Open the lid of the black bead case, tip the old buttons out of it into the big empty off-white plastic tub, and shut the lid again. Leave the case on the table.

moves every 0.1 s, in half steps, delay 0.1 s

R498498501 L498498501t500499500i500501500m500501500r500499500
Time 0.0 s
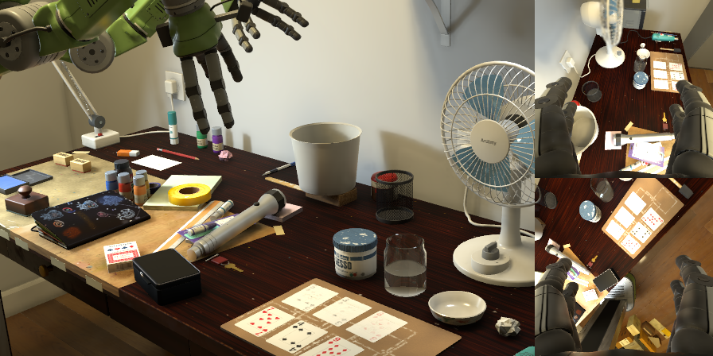C520 R479581558524595519494521402126t518426647i518574647m482574647r482426647e404557578 L500580680560560447435499424126t518574647i518426647m482426647r482574647e400586702

R495498496500502500500 L494500497502504499500t500494500i500506500m500506500r500494500
R491498487500504500500 L487504489506510499500t500488500i500512500m500512500r500488500
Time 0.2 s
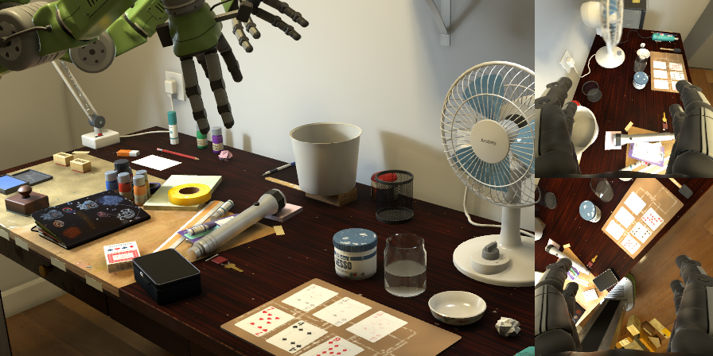C520 R479581557524595519494521402126t518426647i518574647m482574647r482426647e404556578 L499580680559560447434499425126t518572647i518428647m482428647r482572647e400586702

R483498473500508500500 L478512476513522499500t500489500i500512500m500512500r500488500
R476498456500512500500 L467518461521536500500t500491500i500511500m500511500r500489500
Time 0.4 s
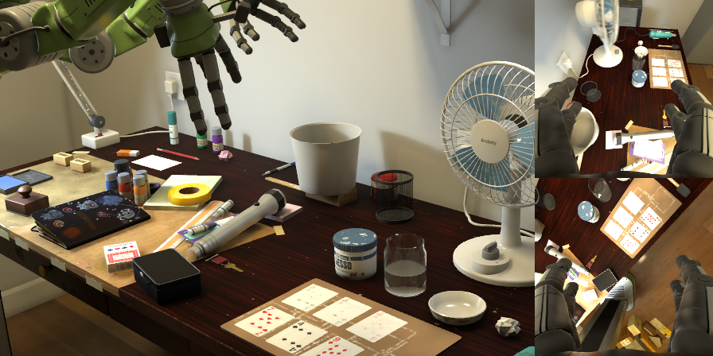C520 R478581554524595519491521403126t518426647i518574647m482574647r482426647e403556577 L497581677555563445428503430110t518563647i518437647m482437647r482563647e400585701

R470500441500516500500 L458524448527546499500t500494500i500511500m500511500r500489500
R464500431500518500500 L453530439533554498500t500495500i500511500m500511500r500489500
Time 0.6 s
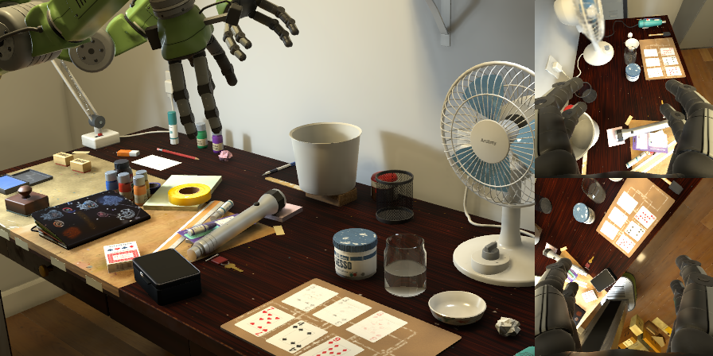C520 R475581548525595517485522403126t518426647i518574647m482574647r482426647e402556575 L493584672546568443418510444099t518559647i518443647m482443647r482557647e400585700

R458500427500520500500 L452534433537560496500t500495500i500511500m500511500r500489500
R456498428500520500500 L453536432537560496500t500493500i500511500m500511500r500489500
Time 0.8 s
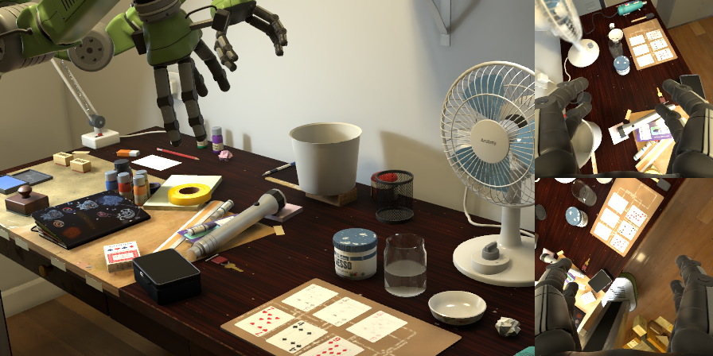C520 R471581540527595516478522405126t518426647i518574647m482574647r482426647e400556572 L487588664535575444408518466089t518555647i518450647m482450647r482550647e401583697

R453498432498520501500 L453538432536560494500t500492500i500511500m500511500r500489500
R450498434497520499500 L453538432534558491500t500491500i500512500m500512500r500488500
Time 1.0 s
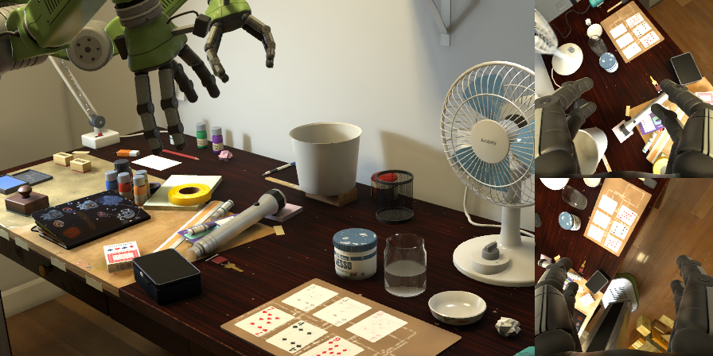C520 R466581532528595514471522407126t518426647i518574647m482574647r482426647e398556570 L482593657525582449403523490078t518551647i518457647m482457647r482543647e402583694

R450498439497520499500 L455538431531558490500t500491500i500512500m500512500r500488500
R450498443500520500500 L453538432531558490500t500491500i500511500m500511500r500489500e505506463
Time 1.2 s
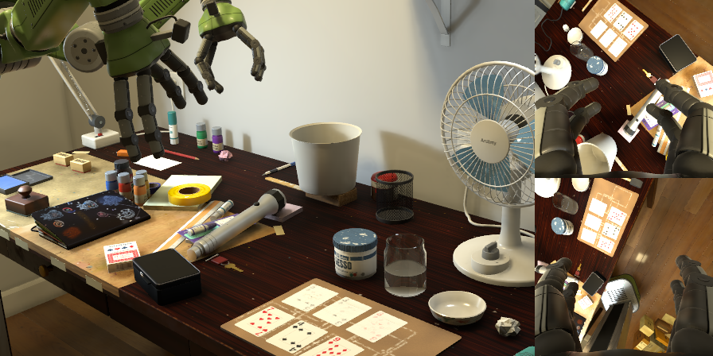C520 R461581524529595511464522409126t518426647i518574647m482574647r482426647e395556568 L477597649518587454405527515065t518545647i518464647m482464647r482536647e402583690

R458498453500516500500 L453540432531558490500t500492500i500505500m500505500r500495500e502508462
R467498466498512501500e495500491 L455540431530558488500t500489500i500504500m500504500r500496500e498510460
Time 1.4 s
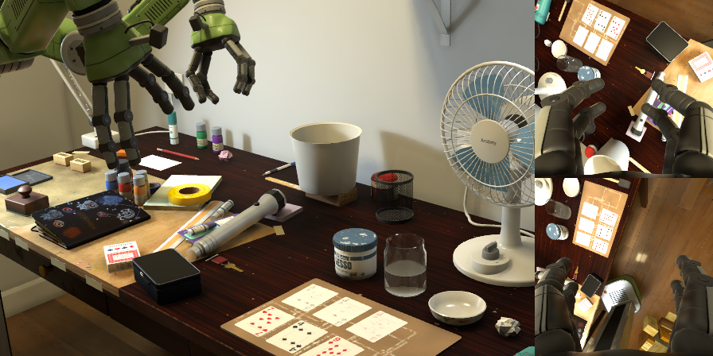C520 R456581519530595510458522412126t518426647i518574647m482574647r482426647e394557566 L472602641512592462412527538054t518539647i518469647m482469647r482531647e402584686

R479496479e497500490 L454540434529558486500t500497500i500507499m500507499r500493499e490504462
R489498492500502500500e501504493 L452542438527558487500t500486496i500523493m500523493r500477493e491498480
